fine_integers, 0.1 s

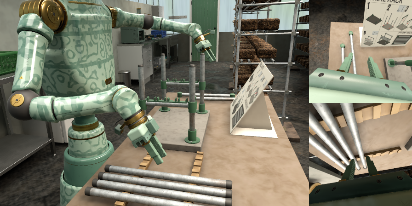R 470 -333 95, 52 0 -85, -1 100 -1, 32. L 560 538 265, 56 -15 -81, -26 -97 0, 44. Base. Camera 662 -987 483, -28 91 -30, 96 28 -4
47037,-33254,9454,-139,25907,-71,3240,56044,53799,26538,28935,-3794,9282,4445,0,0,0

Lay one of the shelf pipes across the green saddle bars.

47701,-33257,8408,0,25820,5,3240,56064,53797,26531,28935,-3793,9280,4445,-2,1,1
